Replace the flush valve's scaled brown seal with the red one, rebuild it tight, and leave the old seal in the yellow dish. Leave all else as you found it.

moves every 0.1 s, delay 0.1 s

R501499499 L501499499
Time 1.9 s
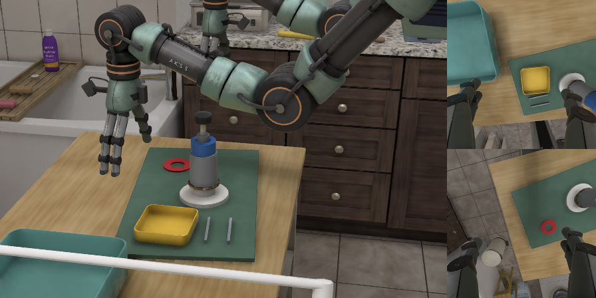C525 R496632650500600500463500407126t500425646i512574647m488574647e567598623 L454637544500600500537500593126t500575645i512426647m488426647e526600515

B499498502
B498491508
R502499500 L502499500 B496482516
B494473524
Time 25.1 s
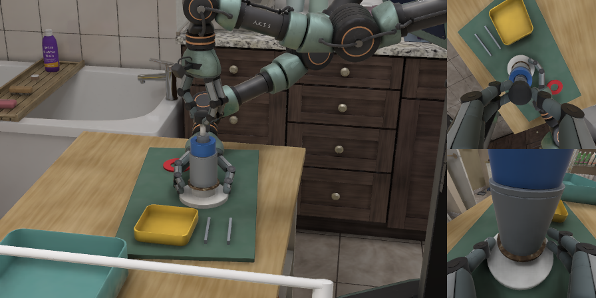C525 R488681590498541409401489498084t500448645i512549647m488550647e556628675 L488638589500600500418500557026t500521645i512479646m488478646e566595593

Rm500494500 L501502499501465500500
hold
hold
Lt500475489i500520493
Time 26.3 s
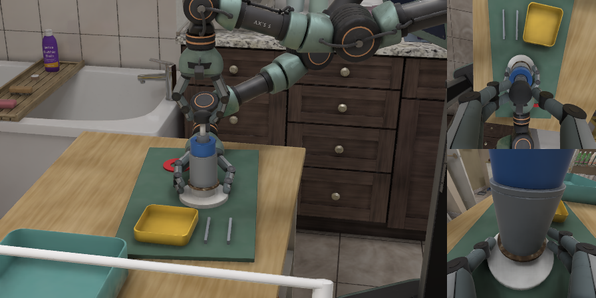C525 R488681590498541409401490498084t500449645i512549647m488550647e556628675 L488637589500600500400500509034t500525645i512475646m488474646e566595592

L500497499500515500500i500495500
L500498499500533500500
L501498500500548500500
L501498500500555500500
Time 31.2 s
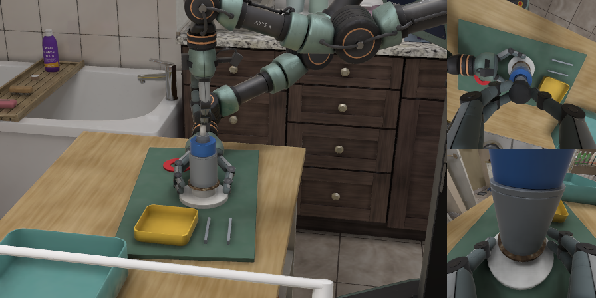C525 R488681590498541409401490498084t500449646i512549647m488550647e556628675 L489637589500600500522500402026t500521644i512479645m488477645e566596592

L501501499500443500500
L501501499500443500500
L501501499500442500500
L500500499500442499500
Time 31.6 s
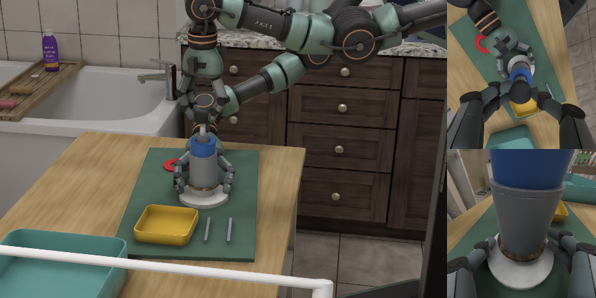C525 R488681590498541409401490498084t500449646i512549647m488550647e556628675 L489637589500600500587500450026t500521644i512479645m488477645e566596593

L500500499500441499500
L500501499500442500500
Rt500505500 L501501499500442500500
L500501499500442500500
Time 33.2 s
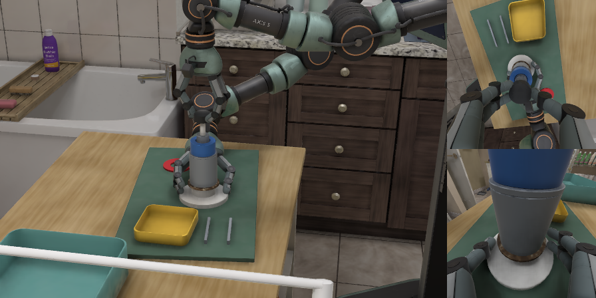C525 R488681590498541409401490498084t500448645i512549647m488550646e556628675 L488637589501600500405500530026t500522644i512479645m488478646e566594593

Rt500506501 L500495500500486501500
hold
hold
hold
L501495500t500477490i500517494m500520493
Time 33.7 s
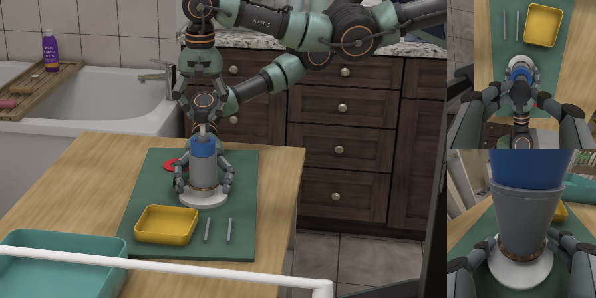C525 R488681590498541409401490498084t500449646i512549647m488550646e557628675 L488636589500600500400500509027t500522644i512479645m488478646e566594593

L501494500t500491497i500507498m500508498
L501493500t500501500i500499500m500499500
Lt500502500i500498500m500498500
L501495500t500502499i500497499m500497499
Rm500491501 L501500500500501500500t500503499i500497499m500497499
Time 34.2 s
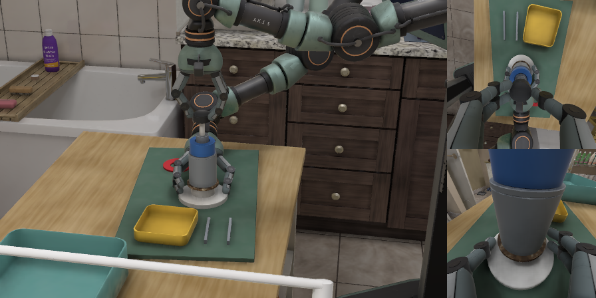C525 R488681590498541409401490498084t500449646i512549647m488550646e557628675 L487635589500600500400500509031t500524645i512476646m488475646e565594593

L501504499500507499500t500507500i500493500m500494500
L501505499500516499500t500507501i500493501m500494501
Rt500504500 L501503499500532500500
L501502500500548500500t500503501
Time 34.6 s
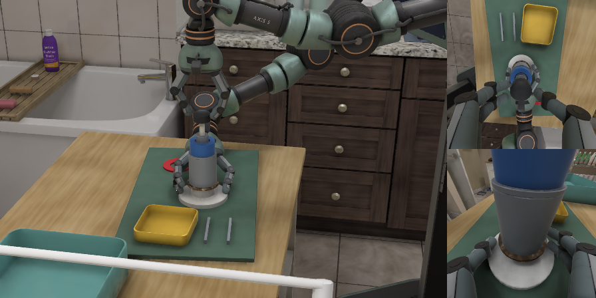C525 R488680590498541409401489498083t500450646i512549647m488551647e556628675 L488635589500600500402500520042t500530644i512471646m488471646e565593592

Rt500504500m500490500 L501501501500556500500
L501501501500558500500i500499500
Rt500503500 L501501500500557500500
L501500499500559500500
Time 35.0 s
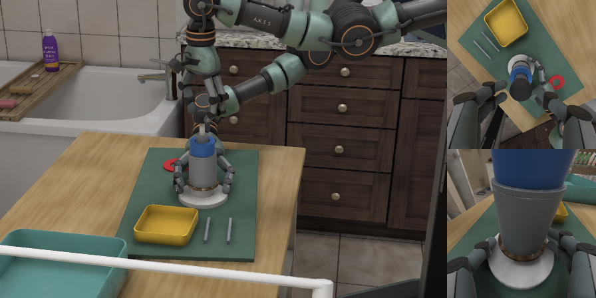C525 R488680590497541409401489498083t500450646i512549647m488550647e557628675 L488636589500600500441500581047t500532645i512469646m488469647e566594593

L501500499500557500500
L502500499500554500500
L502500500500535500500
L501500500
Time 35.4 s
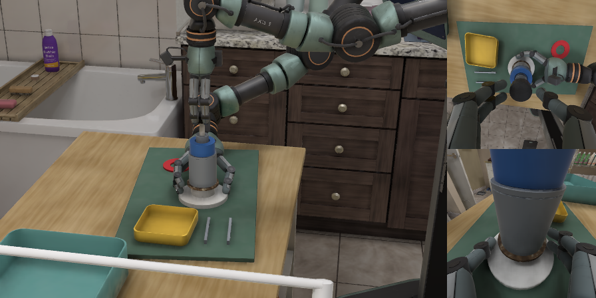C525 R488680590497541409401489498083t500449645i512549647m488550647e557628675 L488636589500600500520500598047t500533645i512468646m488469647e566595593

Rt500503501
hold
Lt500496500i500504500m500504500
L500501500t500488500i500512500m500512500
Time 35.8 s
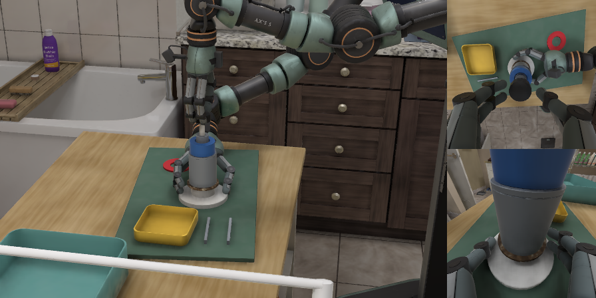C525 R488680590497541409401489498084t500449646i512549647m488550647e557628675 L488636589500600500531500595047t500532645i512468646m488469647e566595593

hold
L500501500t500496499i500503499m500503499
Lt500488496i500510497m500510497
L501502500500495499500t500478491i500517494m500517494
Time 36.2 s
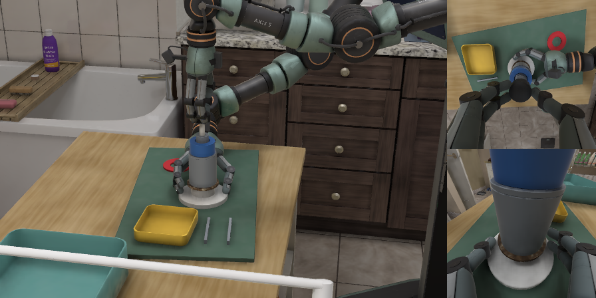C525 R488680590497541409401489498084t500449646i512549647m488550647e556628675 L488636589500600500531500595031t500524645i512476646m488476647e566595593

Rt500503500 L500503500500487500500t500471486i500523491m500523491
L500502499500469500500t500472486i500523491m500523491
L500501499501452500500t500471486i500524491m500524491
L499501499501443500500t500471486
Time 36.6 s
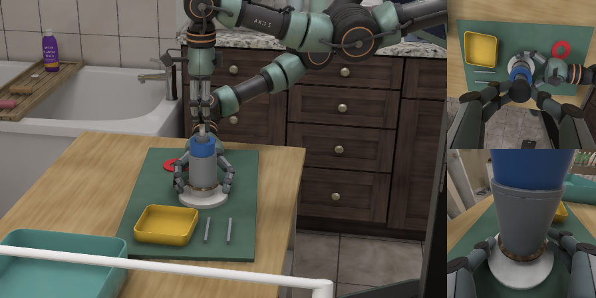C525 R488680590497541409401489498084t500449646i512549647m488550647e556628675 L488637590500600500500500600026t500521644i512478645m488479646e566595593

L500501499500441500500
L500499498500441500500
L500498498500442500500
L500497498500441500500
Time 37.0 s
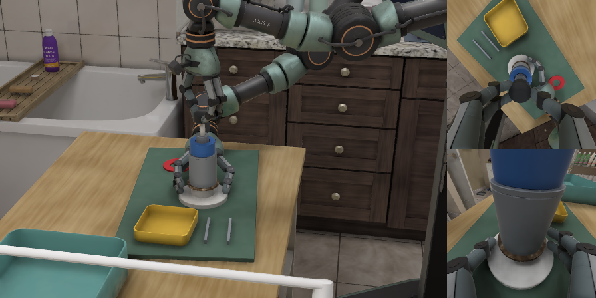C525 R488680590497541409401489498084t500449645i512549647m488550647e556628675 L488636590500600500425500566026t500521644i512478645m488479646e566594593

L501496498500445500500
L501495498500466501500
L501496499500486501500
hold
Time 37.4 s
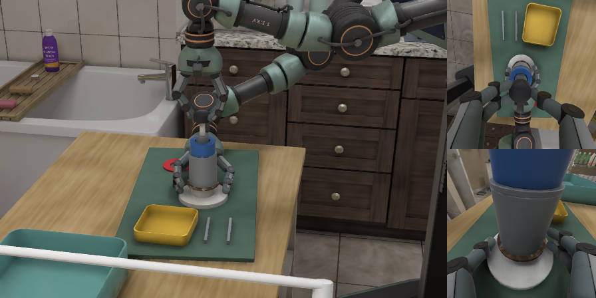C525 R488680589497540409401489498084t500448645i512549647m488549646e557628675 L488636589500600500400500510026t500521644i512478646m488479646e565594593

hold
L501495499t500478490i500518494m500517494
L501494499t500492498i500506499m500506499
L501494499t500501500i500499500m500499500
Rm500492501 L501494499t500502500i500498500m500498500
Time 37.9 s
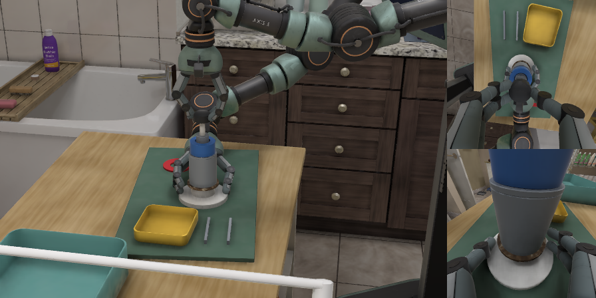C525 R488680589498540409401489498084t500448645i512549647m488549647e557628675 L488636589500600500400500509028t500522645i512477646m488478646e566594593

Lt500502499i500497499m500497499
L501499499500501500500t500503499i500497499m500497499
L500503500500507500500t500508500i500493500m500493500
Rm500491500 L500504500500516500500
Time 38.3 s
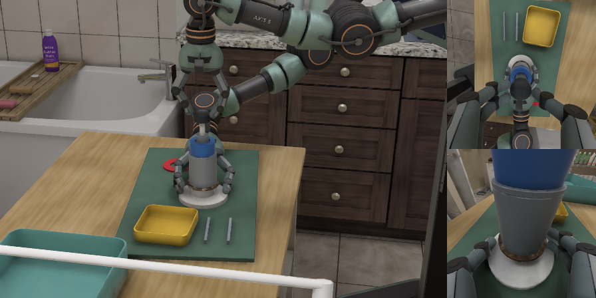C525 R488680590497541409401489498083t500449645i512549647m488550647e557628675 L488634589499600500401499510035t500526644i512474646m488475646e565594593

L501503500500532499500m500495501
L501502500500548499500t500503501i500498501
L501501500501557500500
L501500501501557500500m500499500
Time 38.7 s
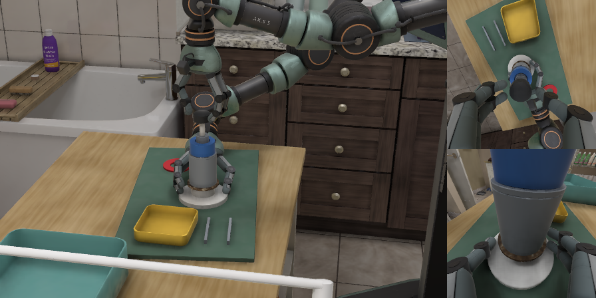C525 R488680590497541409401489498083t500449645i512549647m488550647e557628675 L488635589500600500419500559047t500533645i512468646m488469647e565594593

Rt500503501 L502500500500558500500
L501500500500557500500
L501500500500558500500
L501500500500554500500
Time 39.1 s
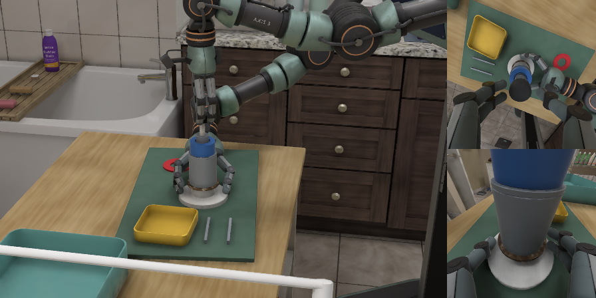C525 R488680590497541409401489498084t500449646i512549647m488550647e556628675 L488636590500600500490500599048t500533646i512468647m488468647e566594593

L502500500500535500500
Rm500491499 L501500499500513500500
hold
Rt500502500
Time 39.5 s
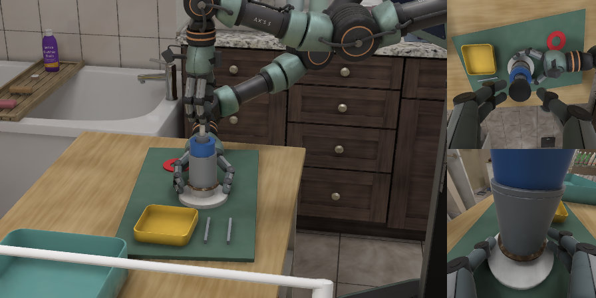C525 R488680590498541409401489498083t500449646i512549647m488550647e556628675 L488636589500600500532500595048t500533646i512468647m488468647e566595593

Lt500496500i500505500m500504500
L501500500t500488500i500512500m500512500
L501501500t500491500i500508500m500509500
Lt500491498i500507499m500507499
Rm500491500 L501501500500499500500t500482493i500515495m500514495
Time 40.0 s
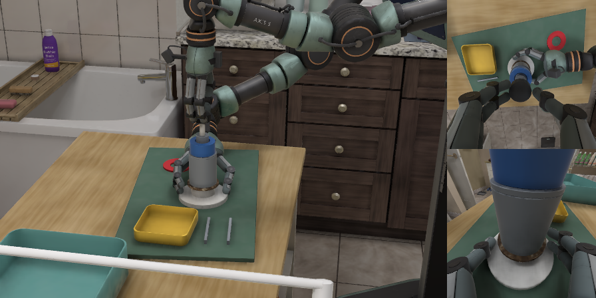C525 R488680589498541409401489498084t500449646i512549647m488550646e556628675 L488636589500600500531500595032t500525646i512476647m488476647e566595593

L501502500500494500500t500472487i500523491m500522491
Rm500492501 L500503500500487500500t500471486i500524490m500523491
L500502500501469500500t500471486i500525491m500524491
L500501500501452500500t500471486i500524491
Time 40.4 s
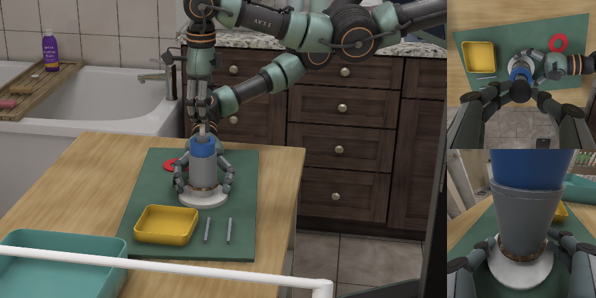C525 R488680590498541409401489498084t500449646i512549647m488550646e556628675 L488636589500600500523500597026t500522644i512478645m488479645e566595593

L500501500500442500500
L500501499500442500500
L500499499501441500500
L500498499501441500500
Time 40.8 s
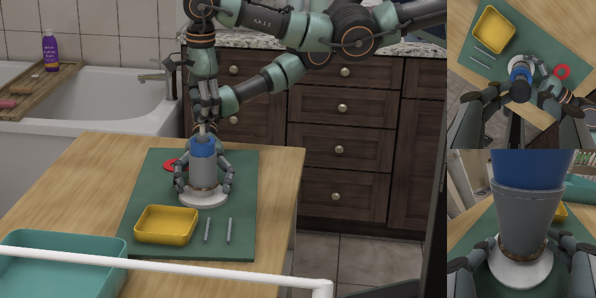C525 R488680590497541409401489498084t500449646i512549647m488550647e556628675 L488636589500600500449500586026t500522644i512478645m488479645e566595593

L500497499500441500500
L500495499500446500500
Rt500503500 L500495499500464501500
L500496499500486501500
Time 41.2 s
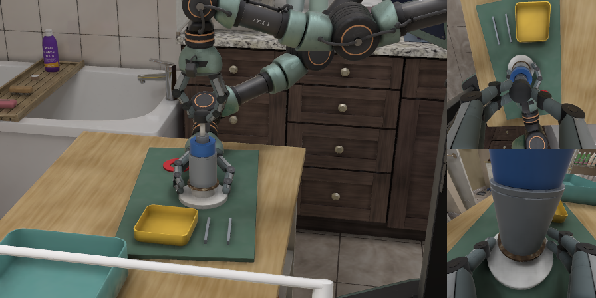C525 R488680590497541409401489498084t500448645i512549647m488549647e557628675 L488636589501600500402501521026t500522644i512478646m488479646e565594593

L501496500
hold
Rm500493500
Lt500477490i500518494m500518494
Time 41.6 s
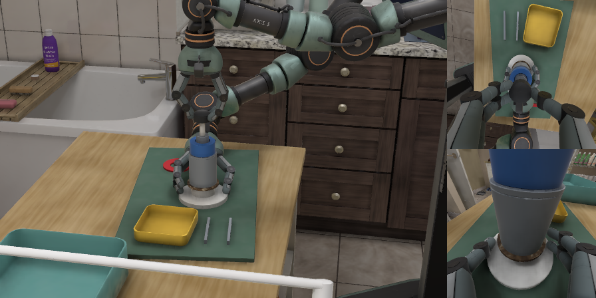C525 R488680589497540409401489498084t500448645i512549647m488549647e557628675 L488636589500600500400500508026t500522644i512479646m488479646e566594593

L501495500t500492497i500506498m500506498
L501494500t500501500i500499500m500499500
Rt500504501 L500494500t500502500i500498500m500498500
Lt500502500i500497500m500497500
Rm500493500 Lt500503500i500497500m500497500
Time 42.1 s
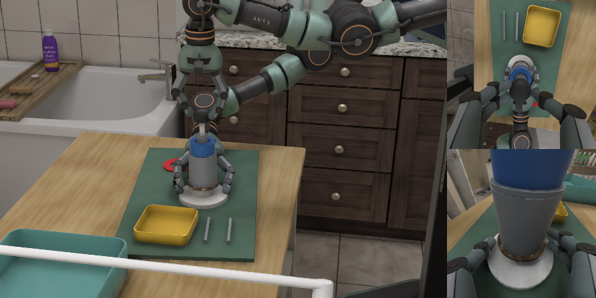C525 R488680590497541409401489498084t500449645i512549647m488550647e557628675 L487634589499600500400499509032t500524645i512475646m488476646e565594593

Rm500493500 L501502499500501500500t500507500i500493500m500493500
L501503499500507499500t500507500
L501504499500516499500
L501502500501532500500
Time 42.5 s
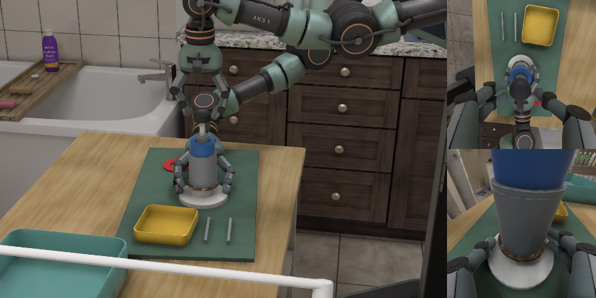C525 R488680590498541409401489498083t500449646i512549647m488550647e556628675 L488635589500600500401500516044t500531645i512469646m488470646e565593593

Rt500502500 L501502500501548500500
L501501500500556500500
Rm500492500 L501500500500558500500t500501500
L502500500500558500500
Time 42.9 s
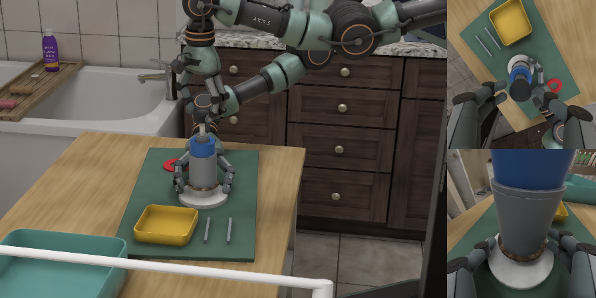C525 R488680590498541409401489498083t500449645i512549647m488550646e556628675 L488635589500600500433500575047t500532645i512468646m488468646e565594592

L502500500500558500500
L502500500500559500500
L501500500500554500500
L501500500500535500500
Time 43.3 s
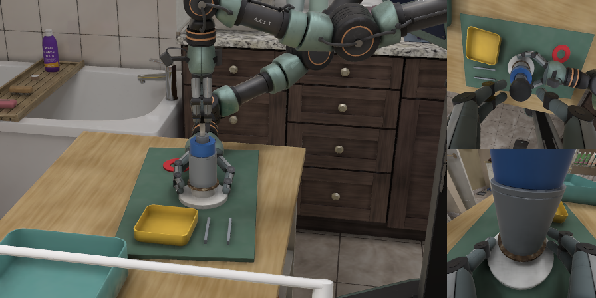C525 R488680590498541409401489498084t500449645i512549647m488550646e556628675 L488635589500600500511500599048t500533645i512468646m488468646e566594593

L501500500500512500500
L500500500500502500500
hold
hold
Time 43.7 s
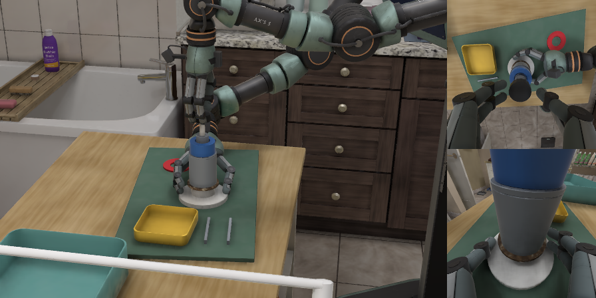C525 R488680590498541409401489498084t500449645i512549647m488550646e556628675 L488636589500600500531500595048t500533645i512468646m488468646e566595593

L501500499t500497500i500504500m500504500
L501501499t500489500i500512500m500512500
Rm500492501
L500501500500499500500t500499500i500501500m500501500
L500501500501494500500t500495498i500505498m500504498
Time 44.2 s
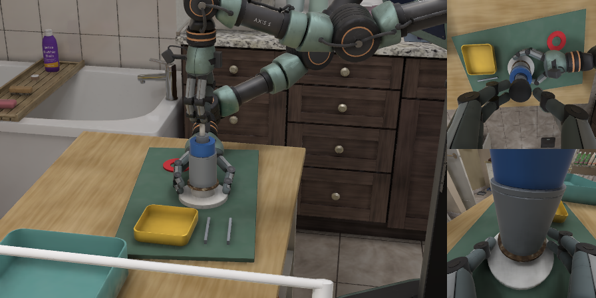C525 R488680590498541409401489498084t500449645i512549647m488550646e556628675 L488636589500600500531500595032t500525645i512476647m488476647e566595593

L500503500501487500500t500483493i500514495m500513495
L500502499500469500500t500471487i500523491m500523491
Rm500493500 L500501500500452500500i500523492m500522492
Rt500502501 L500501500500444500500t500474489m500521493
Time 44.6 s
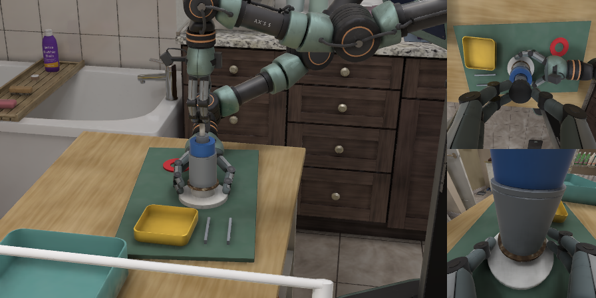C525 R488680590497541409401489498084t500449645i512549647m488550647e557628675 L488636589500600500508500600028t500522644i512477645m488478645e566595593

L500500499500442500500t500480493i500517495m500516495
L500499499500442500500t500480492
L500498499500442500500t500480493
Rt500502500 L500497499500441500500t500479492
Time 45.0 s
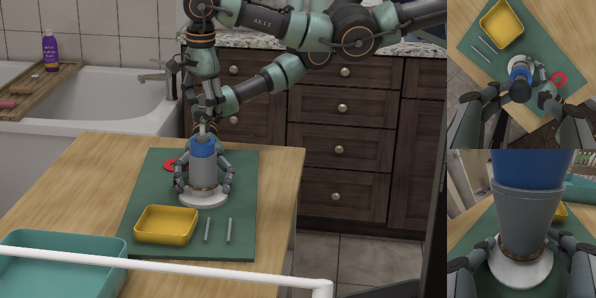C525 R488680590497541409401489498084t500449646i512549647m488550647e556628675 L488636589500600500432500574027t500522644i512478646m488478645e566595593

L500496499500444500500t500476490i500520493m500519493
L500497499500464500500t500474488i500523492m500522492
Lt500472487i500524491m500523492
Lt500475488i500522492m500521492
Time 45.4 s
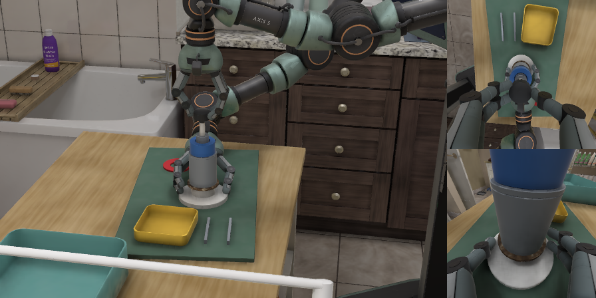C525 R488680590497541409401489498084t500449646i512549647m488550647e556628675 L488635589500600500401500511027t500522644i512478646m488479645e565594593

Lt500480492i500517494m500516495
R503508503t500499500i500503500m500495500 L501498499t500481493i500516495m500515495
R503499503m500496500 L501491498500501500500
R503489502 L503485497500503500500
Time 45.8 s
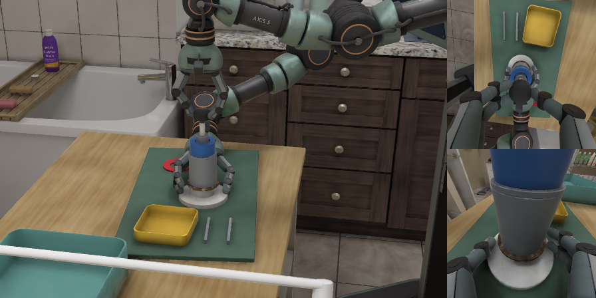C525 R488680590497541409401489498084t500449646i512550647m488550647e557628675 L488635589500600500400500509027t500522644i512478646m488478646e565594593

R502479501501500500500t500498500i500501500m500497500 L509490490500506500500
R502471501501501498500m500502500 L517501483500509500500
R502471501503503496500t500499500m500505500 L524518475500513500500
R502475501504504494500 L527531472501516500500
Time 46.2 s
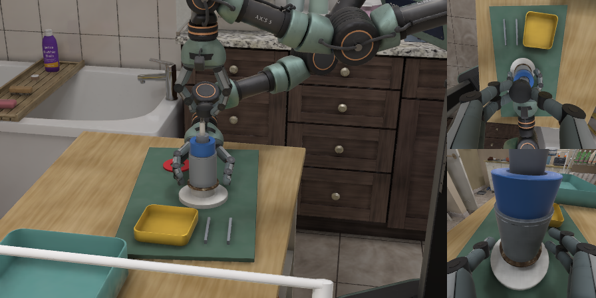C525 R488673590497542410400491499085t500447646i512552647m488547647e561632676 L490632585500600500401500517027t500522644i512478646m488479646e567598591

R502481500503503494500 L528541471500518500500
R502490500501502496500 L525543475500519500500
R501494501501501498500m500501500 L524547480500519499500
R501496502 L523549484500518499500
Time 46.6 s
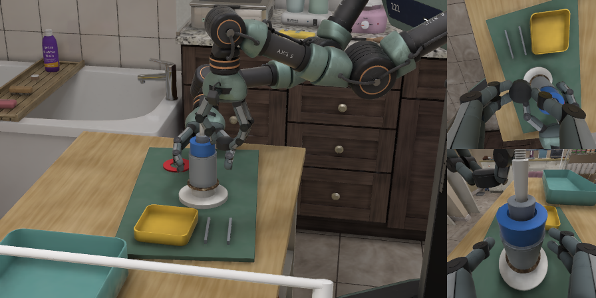C525 R489666590497546411400498503087t500447646i512552647m488551647e563633675 L501648573499600500409499541027t500522644i512478646m488479646e575615588

L520550489500518500500
L518552492499518500500
L512546496499515501500
L506538498500510500500
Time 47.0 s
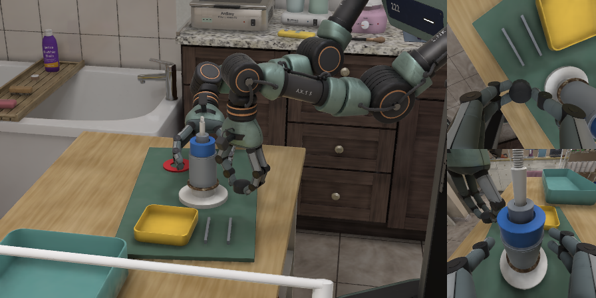C525 R489665590497547412400499503088t500447646i512552647m488552647e563633675 L509669567500600500423500564027t500522644i512478646m488479646e585626586

L503526500500505500500
L501514501t500479491i500518494m500517494
L501506501t500480492i500517495m500516495
L501502501t500481492m500515495
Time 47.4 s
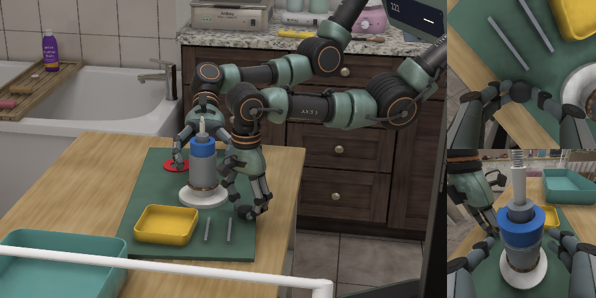C525 R488665590497547412400499503088t500447646i512552647m488552647e563633675 L510682567500600500430500571027t500522644i512478646m488479646e588629586

hold
hold
R501499500
hold
L502499502
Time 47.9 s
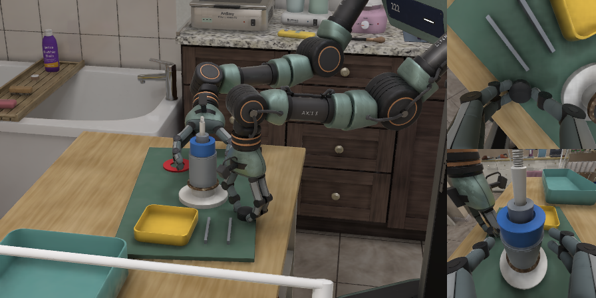C525 R488665590497547412400499503088t500447646i512552647m488552647e563633675 L510682567500600500429500571027t500522644i512478646m488479646e588629586

hold
hold
hold
Rt500509500i500492500m500492500 L501499501t500490497i500509498m500508498
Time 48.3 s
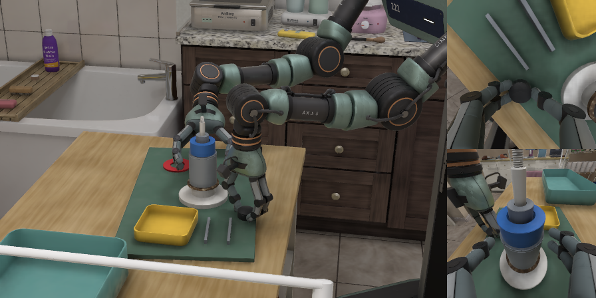C525 R488665590497547412400499503088t500447646i512552647m488552647e563633675 L510682567500600500429500571027t500522644i512478646m488479646e588629586

Rt500512500i500488500m500489500 L501498501t500501500i500501500m500501500
Rt500511500i500488500m500489500 Lt500502500i500499500m500499500
Rt500507500i500488500m500488500 Lt500502500i500497500m500497500
Ri500495500m500495500 Lt500502500i500496500m500496500
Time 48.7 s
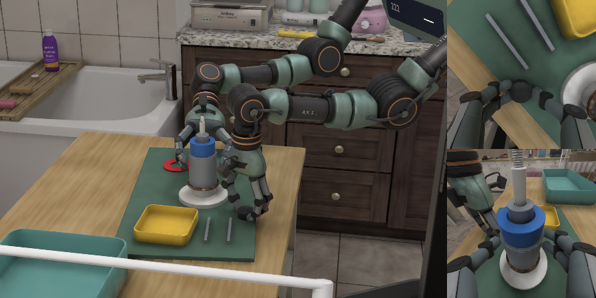C525 R488665590497547412400499503066t500458646i512541647m488541647e563633675 L510682567500600500429500571031t500525644i512476647m488477646e588629586

Rt500503500i500495500m500495500 L501497500t500508500i500491500m500491500
Rt500504500i500496500m500499500 L501489500t500511501i500489500m500488500
Rt500505500 L501482500500501501500m500491500
Rt500501500i500499500 L501480501500505505500i500495500
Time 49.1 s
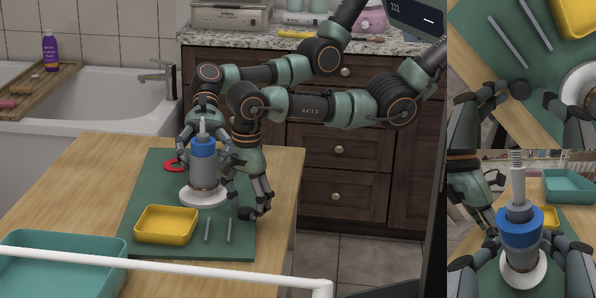C525 R488665590497547412400499503058t500462646i512536647m488537647e563633675 L510679567500600500429500571049t500533645i512467647m488468646e588629586

R502497501t500512497i500490498m500489498 L502484501499510509500m500498500
R502486501t500524494i500481496m500480496 L500489503498516514500t500501500
R501473500t500531490i500475494m500475494 L498492504498521519500t500501500
R501459500t500527492i500478495m500478495 L497494505498523522500
